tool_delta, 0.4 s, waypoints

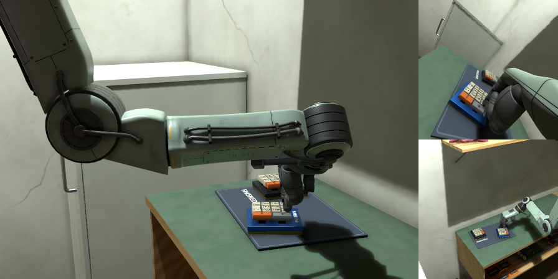R 149 337 863, 1 96 29, 0 -29 96, 0, tips 27 53 97, 23 57 149, 8 52 90, -13 49 80. Camera 394, 0 23 97, 100 2 0

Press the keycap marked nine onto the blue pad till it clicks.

R500498507502500500500t500500500i499503501m500500500r500500500
